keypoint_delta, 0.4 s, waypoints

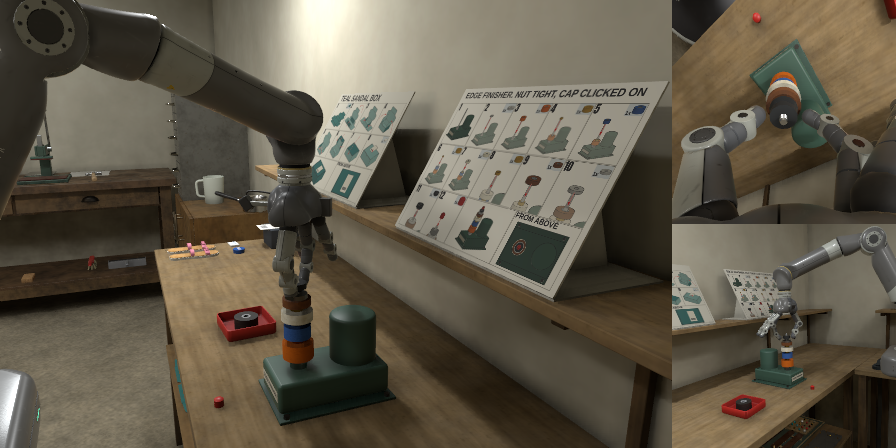R -71 311 889, 0 100 0, 27 0 96, 46, tips 0 -36 176, 30 124 157, 0 34 178, -30 125 157. Camera 543, 0 23 97, 100 0 0

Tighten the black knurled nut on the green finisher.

R500500500554500503446500497t500500500i500500500m500500500r500501500
